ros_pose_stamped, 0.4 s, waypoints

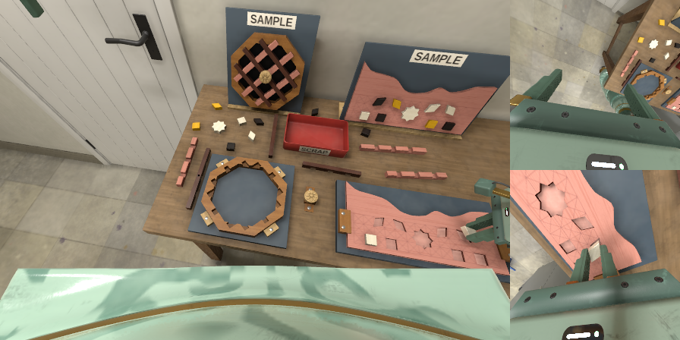R 242 -503 61, -1 0 -100, 91 -41 0, 20. L 511 414 398, 0 0 -100, 0 -100 0, 110. Base. Head 0 60. Camera 106 0 584, 50 0 -87, 0 -100 0
right_pose: {position: {x: 0.2417, y: -0.5035, z: 0.0607}, orientation: {x: -0.838, y: -0.545, z: 0.004, w: 0.000}}
right_gripper: {position: 0.0196}
left_pose: {position: {x: 0.5111, y: 0.4136, z: 0.3984}, orientation: {x: 1.000, y: 0.000, z: -0.001, w: 0.001}}
left_gripper: {position: 0.1100}
base: {forward: 0.0000, left: 0.0000, turn_left: 0.000}
head: {pan: 0.000, tilt: 1.051}

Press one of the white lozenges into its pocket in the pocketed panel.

right_pose: {position: {x: 0.2415, y: -0.5072, z: 0.0466}, orientation: {x: -0.838, y: -0.545, z: 0.004, w: 0.000}}
right_gripper: {position: 0.0000}
left_pose: {position: {x: 0.5112, y: 0.4135, z: 0.3984}, orientation: {x: 1.000, y: 0.000, z: -0.002, w: 0.001}}
